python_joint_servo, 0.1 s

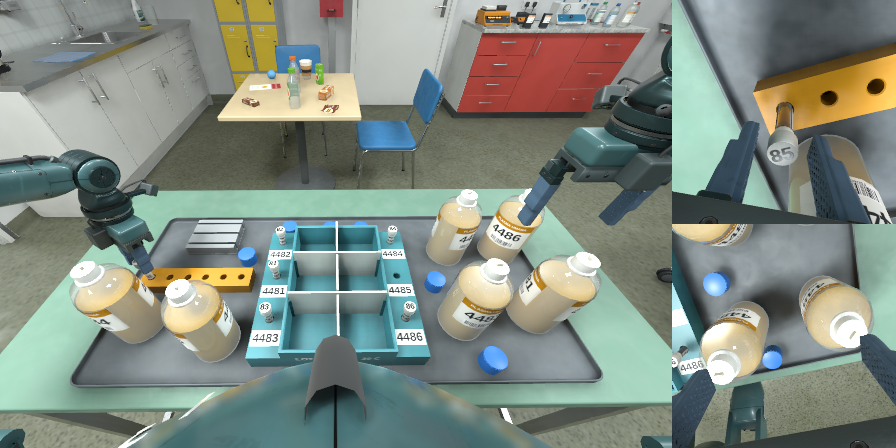R joints 98 72 -79 114 -80 106 -136, 383 -334 276, 0 0 -100, 0 -100 0, 110. L joints 103 63 -123 90 96 -77 -4, 442 411 86, -13 7 -99, -49 -87 0, 38. Torso joints 420. Base. Head 0 45. Camera 111 0 531, 71 0 -71, 0 -100 0
right.servo_j([1.715, 1.257, -1.373, 1.990, -1.389, 1.858, -2.381])
right.gripper.move(0.110)
left.servo_j([1.800, 1.091, -2.153, 1.577, 1.670, -1.340, -0.074])
left.gripper.move(0.038)
torso.move(0.420)
base.move(0.000, 0.000, 0.000)
head.move(-0.001, 0.785)

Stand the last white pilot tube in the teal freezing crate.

left.gripper.move(0.017)
